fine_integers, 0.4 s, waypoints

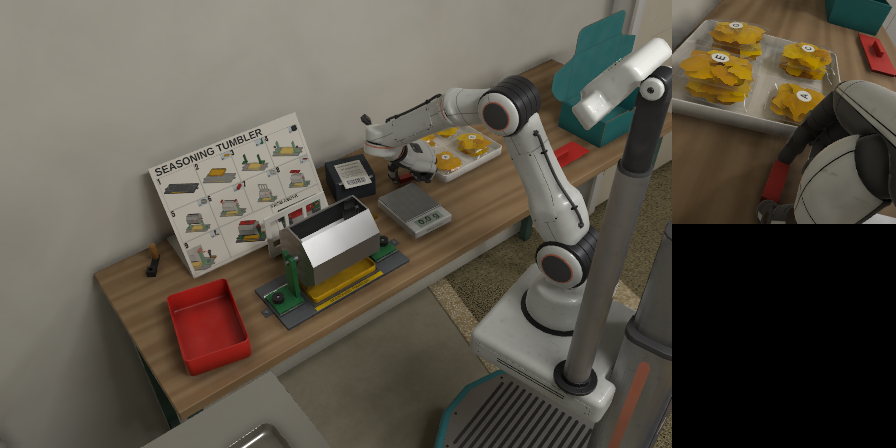R 639 -181 21, 32 -14 -94, -42 -91 0, 27, tips 22 33 176, 22 101 177, 9 62 104, -14 57 92, -31 56 83. Base. Camera -299 1076 1218, 53 -53 -66, -75 -66 -7
63861,-18086,2091,29519,-6421,5301,2720,2157,3268,17554,2189,10057,17695,898,6179,10377,-1371,5750,9213,-3050,5553,8324,0,0,0

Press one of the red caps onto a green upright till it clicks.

63873,-18123,2040,29576,-6314,5290,3565,2152,2604,17683,2088,10517,17808,900,6172,10542,-1370,5749,9395,-2955,5549,8497,33,52,2
